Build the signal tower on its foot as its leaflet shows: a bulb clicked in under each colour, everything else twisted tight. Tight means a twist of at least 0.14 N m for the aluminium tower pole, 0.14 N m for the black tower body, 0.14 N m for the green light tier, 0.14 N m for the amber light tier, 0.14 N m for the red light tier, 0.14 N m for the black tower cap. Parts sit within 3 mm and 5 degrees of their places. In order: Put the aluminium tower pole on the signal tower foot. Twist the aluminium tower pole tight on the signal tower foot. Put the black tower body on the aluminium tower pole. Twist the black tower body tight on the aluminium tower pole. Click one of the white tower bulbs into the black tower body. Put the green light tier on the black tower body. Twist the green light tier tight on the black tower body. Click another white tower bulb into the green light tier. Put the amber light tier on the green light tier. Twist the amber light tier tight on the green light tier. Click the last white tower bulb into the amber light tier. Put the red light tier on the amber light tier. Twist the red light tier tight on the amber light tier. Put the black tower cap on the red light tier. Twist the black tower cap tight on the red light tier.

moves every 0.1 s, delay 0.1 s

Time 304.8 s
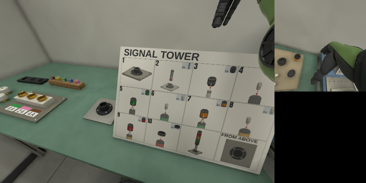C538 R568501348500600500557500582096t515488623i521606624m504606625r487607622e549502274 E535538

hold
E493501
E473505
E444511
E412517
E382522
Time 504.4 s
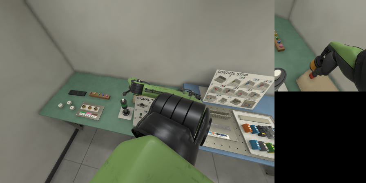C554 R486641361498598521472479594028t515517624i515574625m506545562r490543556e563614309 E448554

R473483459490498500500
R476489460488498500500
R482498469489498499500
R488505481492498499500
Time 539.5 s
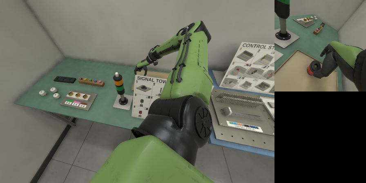C554 R507636394494600492402496521042t515508624i515585625m506544574r490540566e557543346 E448554

R501515499500513499500
R500517500502514498500
R499519499504514497500
R499518499505512496500t500502500i500499500
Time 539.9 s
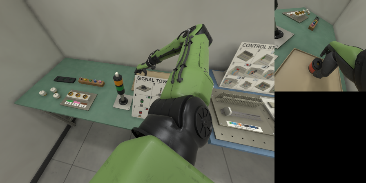C554 R507643394495600495408498540042t515508624i515585625m506544574r490540566e559545345 E448554

R500513499504508496500t500507500i500495500
R499507500503504497500t500503500i500497500
R499503500t500506500i500494500
Rt500499500i500501500
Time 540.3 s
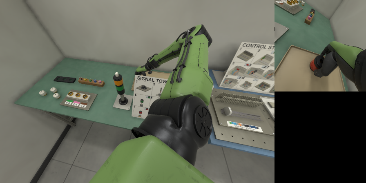C554 R507647394500600500412500547035t515512624i515581625m506544574r490540566e559545345 E448554

Ri500501500
Rt500503500i500495500
Ri500495500
Rt500505500i500495500
Rt500504500i500495500
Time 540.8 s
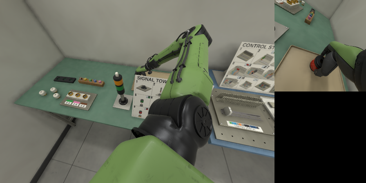C554 R507647394500600500412500547030t515515624i515577625m506544574r490540566e559545345 E448554

Rt500502500i500496500
Rt501508500i501491499m500500498r500500499
Rt501514498i502486497m500500497r500500497
Rt501516498i502485497m500500497
Rt501518497i502484497m500500497r500500497
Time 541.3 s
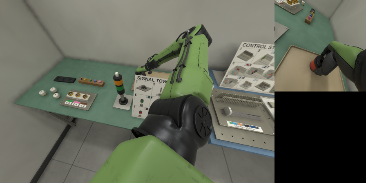C554 R507647394500600500412500547028t515516624i515575625m506544571r490540563e559545345 E448554

Rm500500497r500500497
Rm500500497
Ri501484497m500500497r500500497
hold
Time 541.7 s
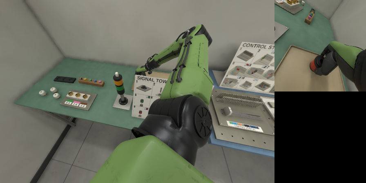C554 R507647394500600500412500547027t515517624i516575625m506544568r490540560e559545345 E448554

R500499500m500500497r500501497
R500496500e499495500
R500491500e499490500
R500486499t502517497m500501498r500501499e500485500
